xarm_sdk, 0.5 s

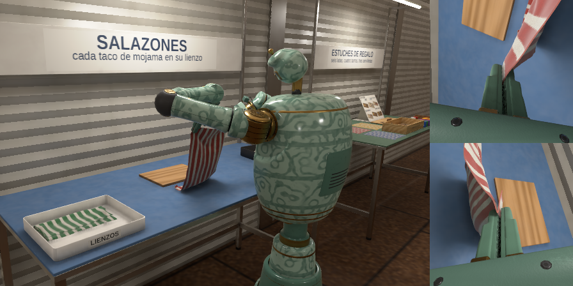R 463 -56 312, 41 71 -57, 81 1 59, 2. L 457 166 316, 55 1 -84, -84 -2 -55, 2. Base. Camera -756 1182 643, 71 -67 -24, -68 -73 2
right.set_servo_cartesian([463.1, -55.6, 311.7, 134.0, -34.6, 121.1])
right.set_gripper_position(17)
left.set_servo_cartesian([457.3, 166.4, 316.4, -146.9, -0.2, -88.7])
left.set_gripper_position(15)
base.move(0.0, 0.0, 0.0)

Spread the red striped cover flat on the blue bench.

right.set_servo_cartesian([417.0, -56.0, 279.7, 138.1, -36.4, 118.9])
right.set_gripper_position(2)
left.set_servo_cartesian([412.5, 165.4, 284.7, -153.3, -0.1, -88.7])
left.set_gripper_position(0)
base.move(0.1, -0.1, 0.0)
